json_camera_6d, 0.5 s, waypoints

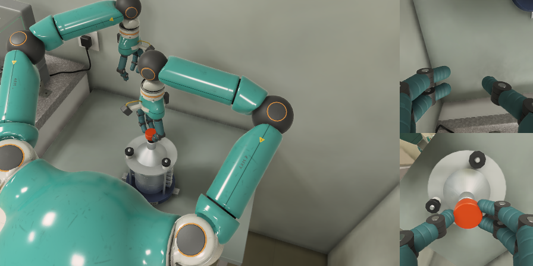R -136 -1 965, -12 66 74, -53 -67 52, 25, tips 0 -21 144, 12 21 146, -12 21 146. L -231 -204 1136, -13 66 74, -43 63 -64, 37, tips 0 28 146, 12 -27 146, -12 -26 146. Base. Camera 999, 12 -66 -74
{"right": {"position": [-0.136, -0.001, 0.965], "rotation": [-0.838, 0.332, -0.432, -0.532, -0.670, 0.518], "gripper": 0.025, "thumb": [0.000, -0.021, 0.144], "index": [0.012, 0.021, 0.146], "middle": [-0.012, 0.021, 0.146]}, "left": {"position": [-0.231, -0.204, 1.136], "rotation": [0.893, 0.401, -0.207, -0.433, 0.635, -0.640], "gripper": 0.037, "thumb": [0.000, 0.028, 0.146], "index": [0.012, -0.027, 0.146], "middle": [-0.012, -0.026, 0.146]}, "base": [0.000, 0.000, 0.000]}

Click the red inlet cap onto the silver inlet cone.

{"right": {"position": [-0.138, 0.018, 0.988], "rotation": [-0.838, 0.332, -0.433, -0.532, -0.670, 0.517], "gripper": 0.010, "thumb": [0.000, 0.007, 0.131], "index": [0.012, -0.002, 0.137], "middle": [-0.012, -0.002, 0.137]}, "left": {"position": [-0.231, -0.204, 1.137], "rotation": [0.893, 0.401, -0.207, -0.433, 0.635, -0.640], "gripper": 0.037, "thumb": [0.000, 0.027, 0.146], "index": [0.012, -0.027, 0.146], "middle": [-0.012, -0.027, 0.146]}, "base": [0.000, 0.000, 0.000]}
